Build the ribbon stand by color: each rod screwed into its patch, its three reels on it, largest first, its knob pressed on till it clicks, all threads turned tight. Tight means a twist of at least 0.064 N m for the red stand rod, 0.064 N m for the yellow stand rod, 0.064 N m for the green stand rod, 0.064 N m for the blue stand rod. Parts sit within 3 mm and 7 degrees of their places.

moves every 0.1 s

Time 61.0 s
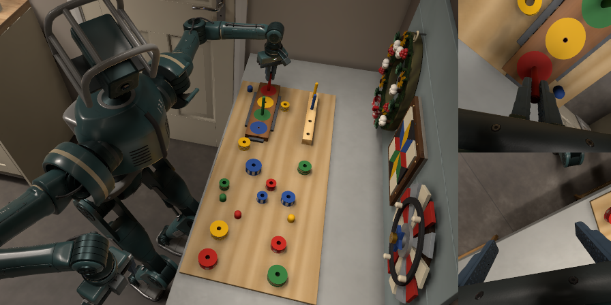C551 R435721328501600500547500588110e361679329 L543754558500600500402500478011e469706569

L500503500500560500500
L500503500500560500500
L500504500500559501500e500500500
L500504500500560501500e500500500
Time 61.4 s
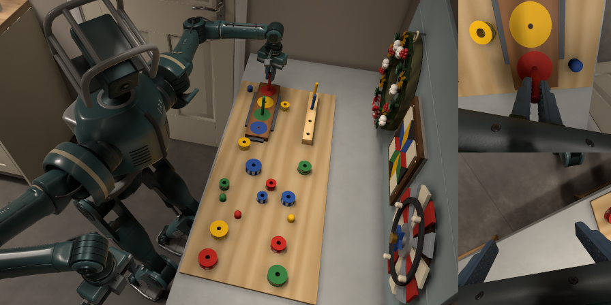C551 R435721328501600500547500588110e361679329 L543754558501600500415501552011e469706569

L500504500500559501500
L500504500500559501500e500499500
L500504500500559501500e500501500
L500504500500560501500
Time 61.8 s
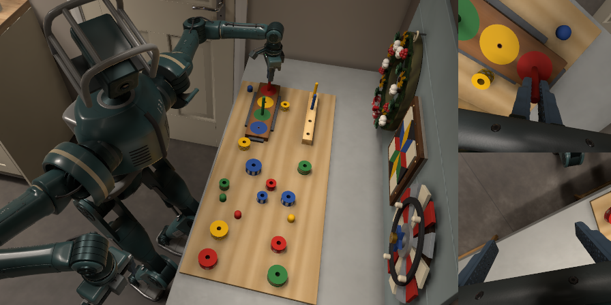C551 R435721328501600500547500588110e361679329 L543754558501600500485500599011e469705569

L500504500500560501500
L500504500500559501500e500499500
L500504500500559501500e500501500
L500504500500559501500e500500500
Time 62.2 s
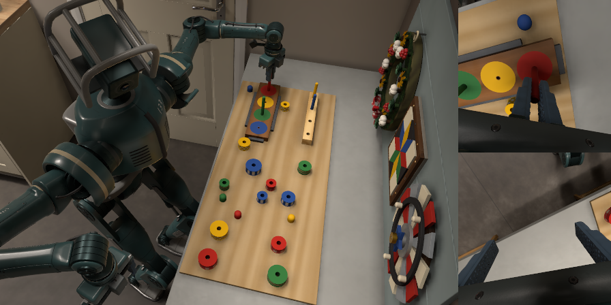C551 R435721328501600500547500588110e361679329 L543754558501600499574500568011e469705569

L500504500500560501500e500499500
L500504500500559501500e500499500
L500504500500559500500e500499500
L500504500500560500500
